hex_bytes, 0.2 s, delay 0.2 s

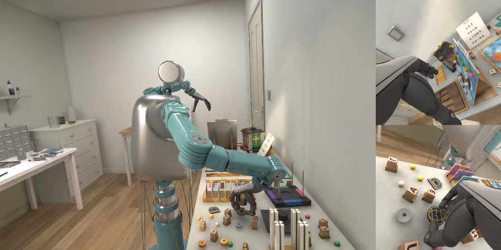R 165 486 768, -14 98 -11, -61 0 79, 20, tips 17 22 106, 17 70 108, 6 44 68. L 89 173 1645, 0 100 0, -100 0 -4, 96, tips 15 12 123, 21 -106 124, 4 -106 125. Base. Camera 507, -1 17 99, 100 8 0

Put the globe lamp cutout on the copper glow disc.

80D8047A6800800800D19800800800800800800800800800800800800800800800000800800800800800800800800800800800800
